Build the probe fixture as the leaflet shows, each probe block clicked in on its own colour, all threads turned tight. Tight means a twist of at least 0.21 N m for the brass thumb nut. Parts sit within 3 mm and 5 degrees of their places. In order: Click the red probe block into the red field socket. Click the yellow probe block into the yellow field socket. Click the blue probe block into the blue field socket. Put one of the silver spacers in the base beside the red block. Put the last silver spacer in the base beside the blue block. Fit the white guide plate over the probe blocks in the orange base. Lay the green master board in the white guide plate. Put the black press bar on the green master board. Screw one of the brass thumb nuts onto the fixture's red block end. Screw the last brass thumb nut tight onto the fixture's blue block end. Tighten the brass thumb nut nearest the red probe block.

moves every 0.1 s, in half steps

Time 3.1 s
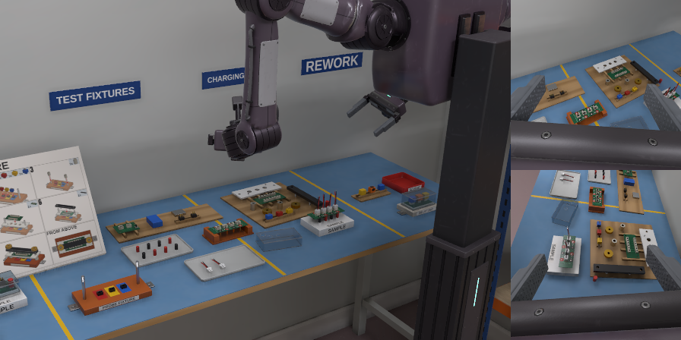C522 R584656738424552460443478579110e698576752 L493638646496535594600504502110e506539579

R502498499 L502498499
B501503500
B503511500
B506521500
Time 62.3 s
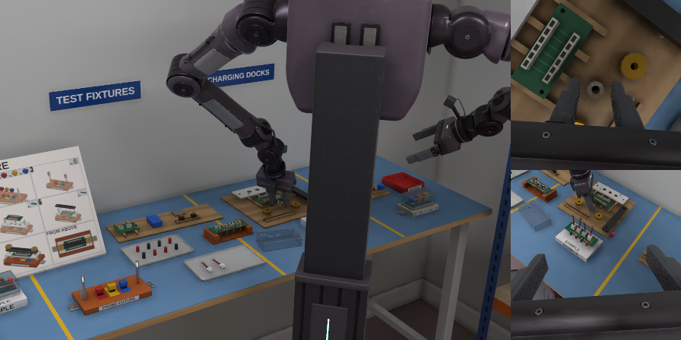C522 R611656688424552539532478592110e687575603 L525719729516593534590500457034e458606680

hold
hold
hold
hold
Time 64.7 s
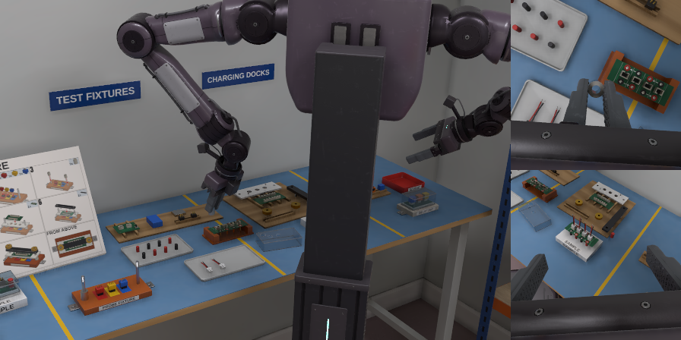C522 R610656688424552539532478592110e687576603 L473696667468592522556500583016e433577659

L433502409498452501500
L433502409500452500500
L433500411500452500500
L433500411500452500500
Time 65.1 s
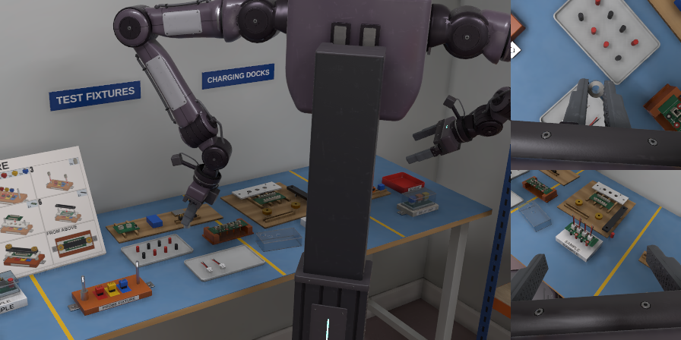C522 R610656688424552539532478592110e687576603 L458696647463592509522500598016e432571657

L435502408500450500500
L435502408500450500500
L435500410500452500500
L435500410500458500500
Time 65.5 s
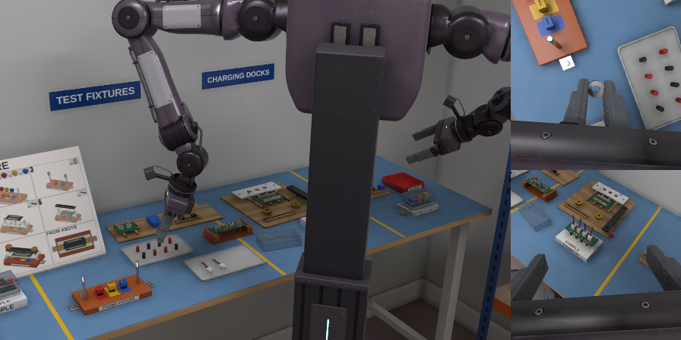C522 R610656688424552539532478592110e687576603 L443697627462592495485499599016e431567657

L438500412500466500500
L445504424500478500500
L462514446500490500500
L479516469
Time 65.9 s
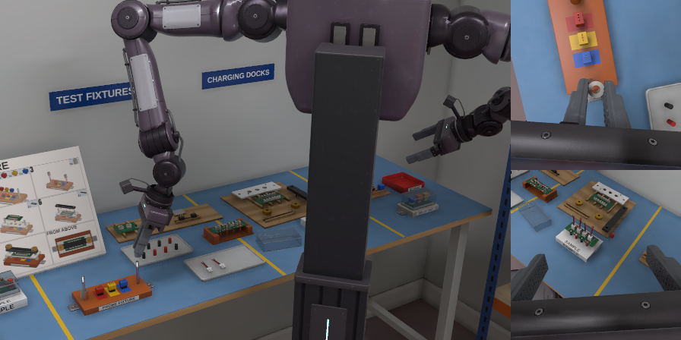C522 R610656688424552539532478592110e687576603 L433699613463592489471499596016e431569655

hold
hold
hold
hold
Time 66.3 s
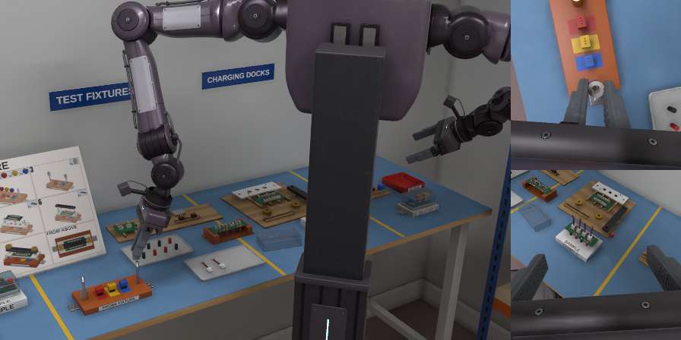C522 R610656688424552539532478592110e687576603 L433699613463592489471500596016e431570655

hold
L499500498
L501504498
L501510498
L502512499
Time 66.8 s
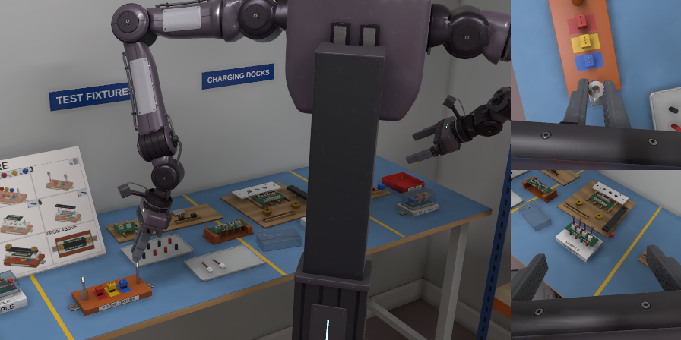C522 R610656688424552539532478592110e687576603 L432701613463592489471500596016e431571654

L502510499
L501510498
L501512498
L499512498
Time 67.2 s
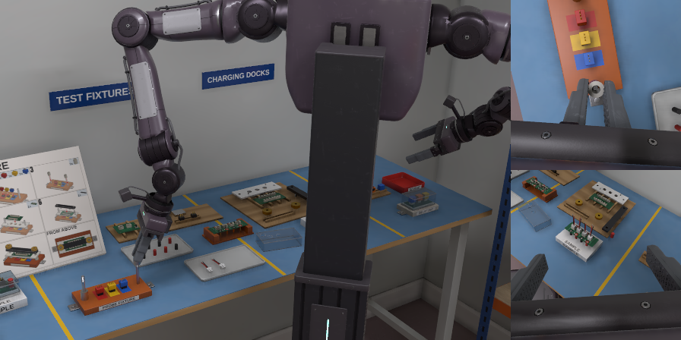C522 R610656688424552539532478592110e687576603 L433703613463592489471499596016e432573654

L499510498
L501510498
L501510498
L499510498
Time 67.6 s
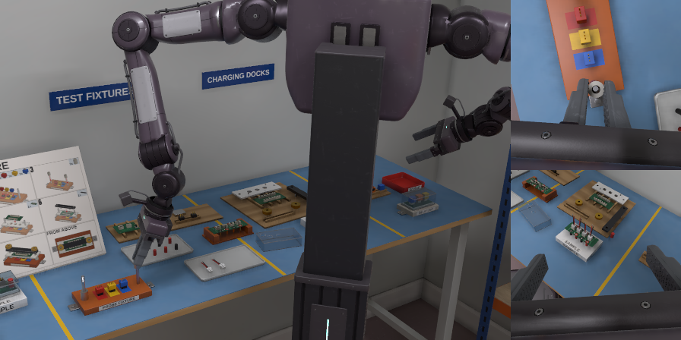C522 R610656688424552539532478592110e687576603 L433706613463592489471499596016e432575653

hold
hold
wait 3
L501500496
hold
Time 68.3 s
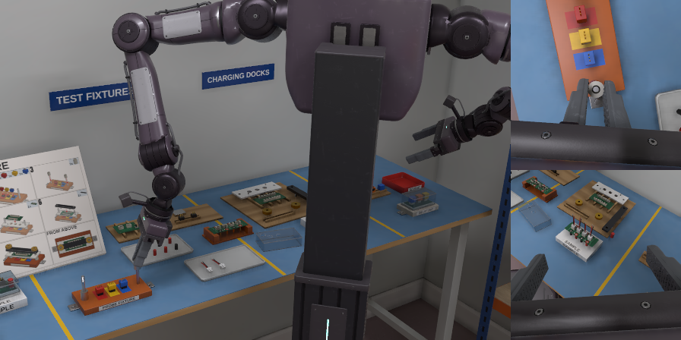C522 R610656688424552539532478592110e687576603 L433706612463592489471500596016e432576653

hold
hold
L499516498
L499534498e506530500
L499540498
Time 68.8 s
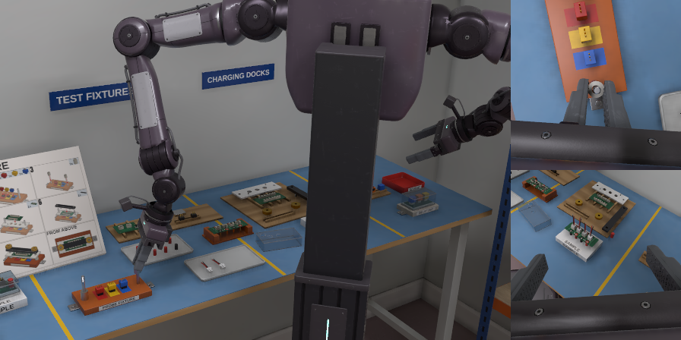C522 R611656688424552539532478592110e687576603 L433710612463592489471499596016e433579653

L500538500
L501530498
L501520498499498498510
hold
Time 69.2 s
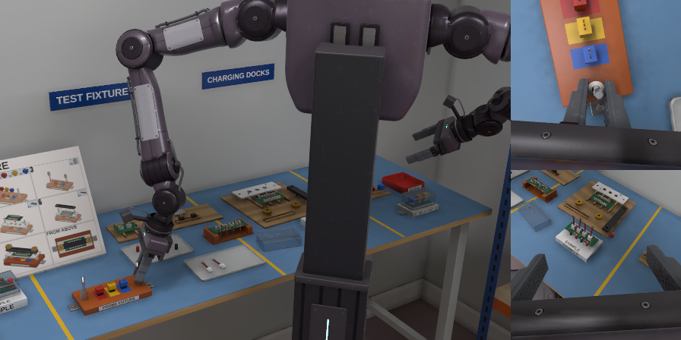C522 R610656688424552539532478592110e687576603 L433717612464593489471500596016e434585652

L502502499500500500500
hold
L499500498
hold
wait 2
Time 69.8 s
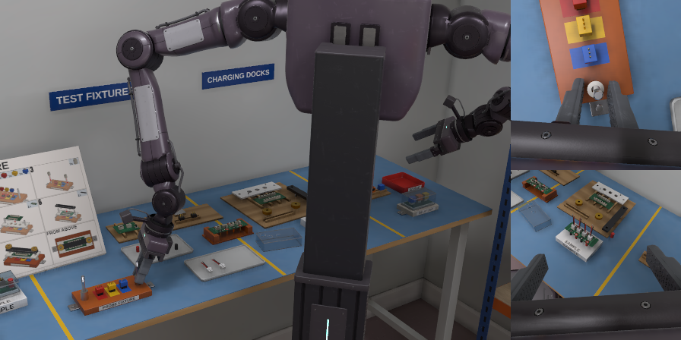C522 R610656688424552539532478592110e687576603 L433717612464593489470500596026e434585652

L499476498
L502450499500500500540
L503426503
L508416514502502499500
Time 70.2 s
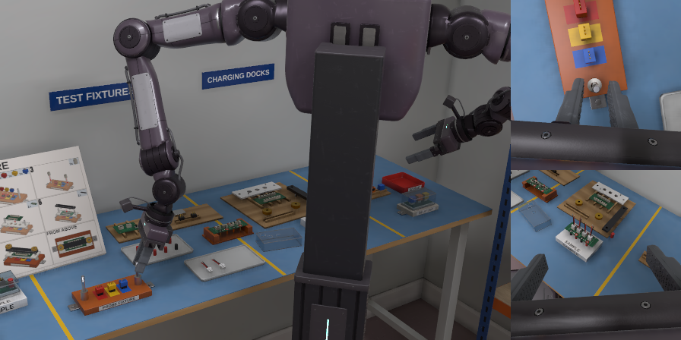C522 R610656688424552539532478592110e687576603 L433707613464593489470500596026e432576654

L522440550500512500500
L540472582500524500500
L547492601500540500500
L548498605501554502500
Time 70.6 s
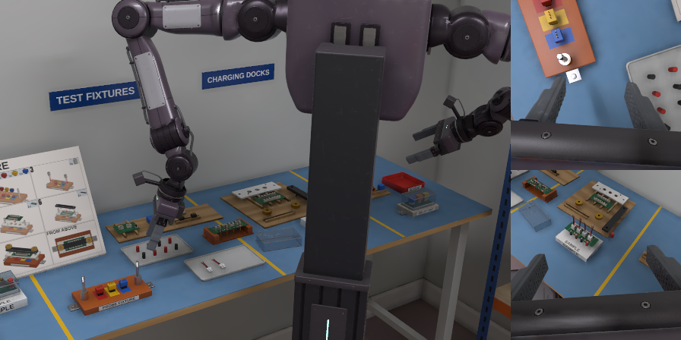C522 R611656688424552539532478592110e687576603 L441699629462593495489500599066e431567657

L548500605502560501500
L550500602502562499500
L549500600500564500500
L550500602500564500500
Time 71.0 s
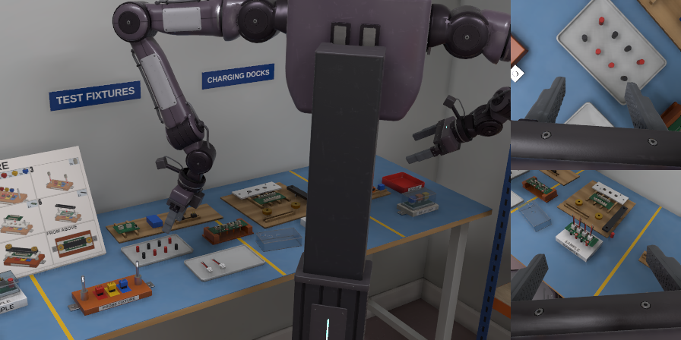C522 R610656688424552539532478592110e687576603 L452699652464592513535500594066e432568657

L550500604502560499500
L552500602502556499500
L551500600500554500500
L551500600500554500500
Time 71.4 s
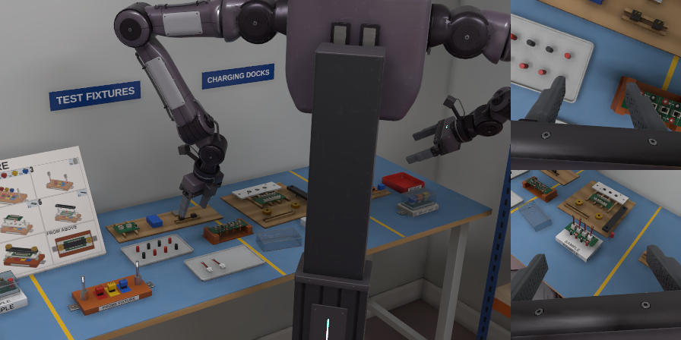C522 R610656688424552539532478592110e687576603 L463699675473592528572500569066e432570658

L550500598500556500500
L552502597500560500500
L551504592502566499500
L550506588502570499500
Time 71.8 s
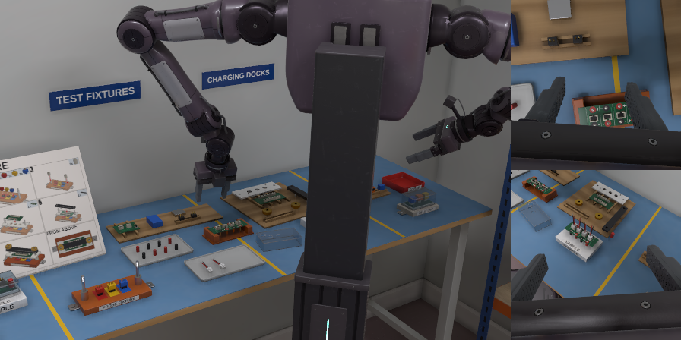C522 R611656688424552539532478592110e687576603 L474700697489592537596500529066e433574660

L549508586500568500500
L549510586500566500500
L552512587500564500500e516532529
L553514591500564500500
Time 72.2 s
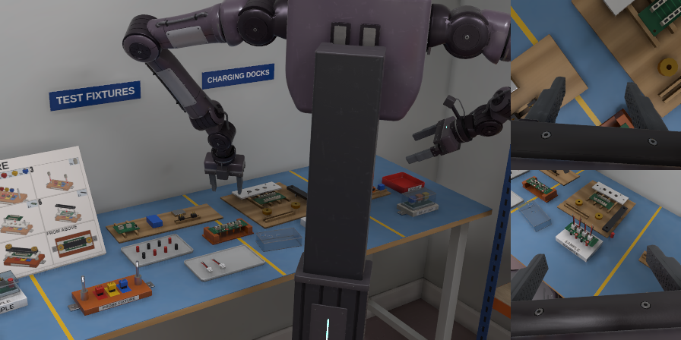C522 R610656688424552539532478592110e687576603 L486702717508592538598500478066e436580665

L553512593500564500500
L553512591500564500500
L551512592502562499500
L551514592502558499500
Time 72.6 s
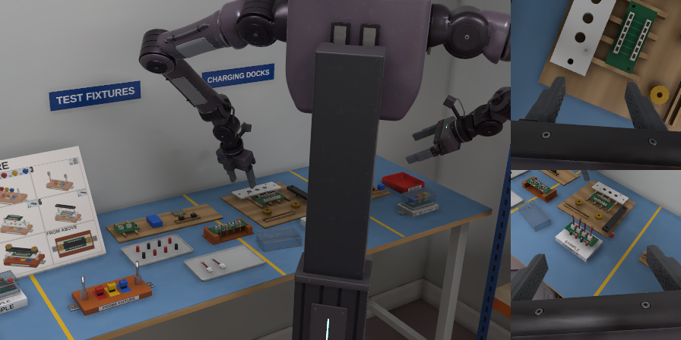C522 R610656688424552539532478592110e687575603 L497706738525592530576500435066e444591674

L550516590500544500500
L546520583500530500500
L531528558500516500500
L514534529
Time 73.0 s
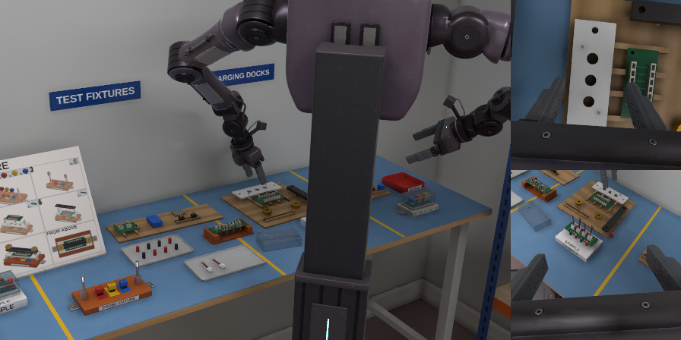C522 R611656689424552539532478592110e687575603 L507711756532592522557500418066e459600687

L502522508
L498506499
hold
hold
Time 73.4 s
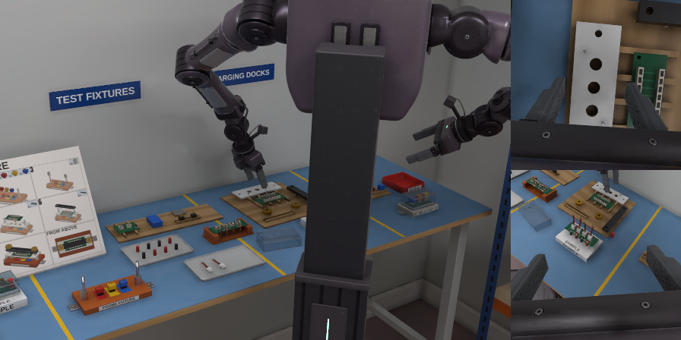C522 R610656688424552539532478592110e687575602 L507714757532592522557500418066e462602688

hold
hold
L500498500
L498498501
